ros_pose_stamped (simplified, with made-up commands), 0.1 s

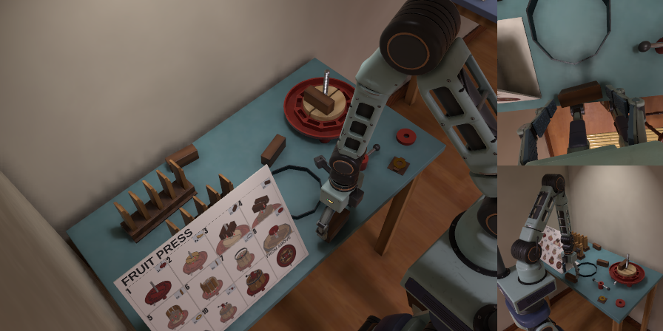R 336 83 838, 0 0 -100, 15 -99 0, 110. Base. Camera 6 578 1919, 47 -33 -82, -65 -75 -7
pose: {position: {x: 0.3358, y: 0.0834, z: 0.8378}, orientation: {x: -0.997, y: -0.076, z: -0.001, w: 0.001}}
gripper: {position: 0.1102}
base: {forward: 0.0000, left: 0.0000, turn_left: 0.000}

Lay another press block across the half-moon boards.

pose: {position: {x: 0.3368, y: 0.0830, z: 0.8178}, orientation: {x: -0.997, y: -0.076, z: -0.003, w: 0.005}}
gripper: {position: 0.1132}
base: {forward: 0.0003, left: 0.0000, turn_left: 0.000}
